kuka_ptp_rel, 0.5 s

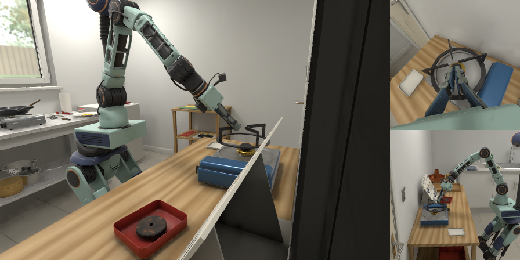R joints 22 24 4 109 65 40 72, 616 -28 183, 55 44 -71, 63 -77 0, 3. Torso joints 327. Base. Camera 753 -789 354, -35 91 -24, 93 36 -2

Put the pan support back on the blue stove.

PTP_REL {A1 0.23, A2 4.33, A3 1.81, A4 0.06, A5 4.38, A6 -3.22, A7 -5.46}
GRIP(0.0)
